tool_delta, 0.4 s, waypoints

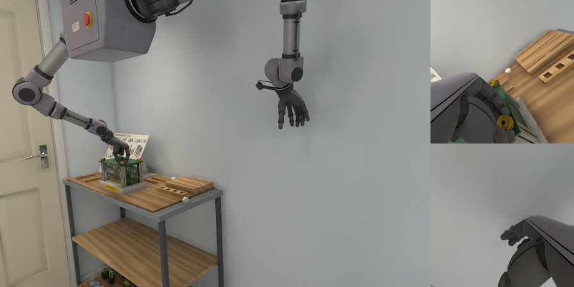R 274 87 1036, 0 100 0, 66 0 75, 96, tips 15 -12 123, 26 105 124, 5 106 125, -16 106 122, -40 102 103. L -492 274 1377, -1 100 0, -66 -1 -75, 19, tips 15 -28 124, 22 -62 126, 5 -63 126, -12 -41 57, -27 -39 52. Base. Camera 453, -1 14 99, 100 4 0

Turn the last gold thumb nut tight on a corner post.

L499501501500500576485t500490497i500506498m500505498r500499499l500499499
